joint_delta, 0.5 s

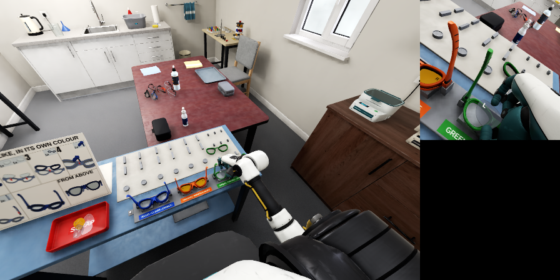R joints -7 20 112 32 -65 0, 415 -256 40, 0 20 -98, 99 17 4, 20, tips 17 22 107, 17 69 108, 6 45 64, -10 43 57, -22 41 52. Torso joints 462. Base. Head -23 47. Camera 63 -35 714, 63 -26 -73, -39 -92 0

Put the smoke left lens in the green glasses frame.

R503468483475503480485t500502498i500494498m500500500r500500500l500500501
